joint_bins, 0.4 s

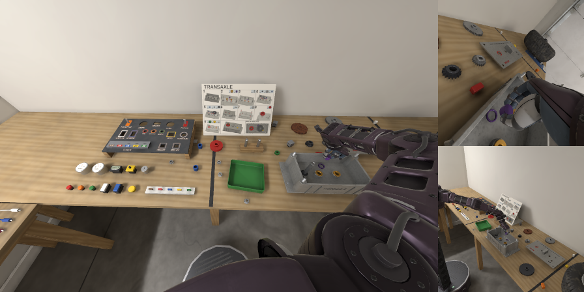R joints 77 81 -116 67 61 -60 110, 327 -656 110, 0 0 -100, -24 -97 0, 16, tips 13 24 105, 20 52 106, 5 53 105, -9 35 47, -18 35 43. Torso joints 805. Base. Head -20 50. Camera 122 -31 672, 60 -22 -77, -34 -94 0

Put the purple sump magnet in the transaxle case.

99 106 125 92 149 154 132 2 128 128 128 128 128 128 128 128 128 128 128 128 128 128 128 128 128 128 128 128 128
